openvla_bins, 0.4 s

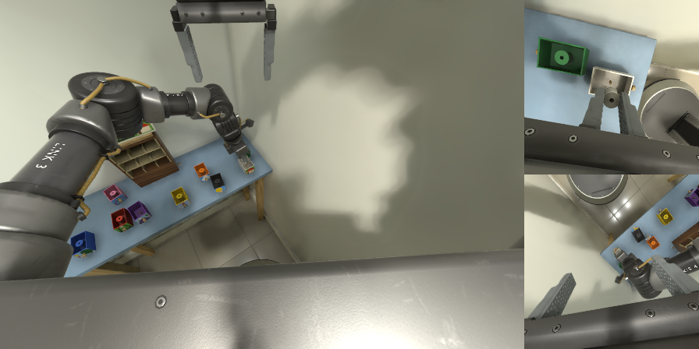R -52 -179 304, 0 55 84, -100 5 -3, 110. L -80 -74 746, 18 45 87, 53 71 -47, 21. Base. Camera 669, 0 -55 -84

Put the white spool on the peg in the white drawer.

128 128 128 128 128 128 255 135 126 132 128 128 128 42 128 128 128
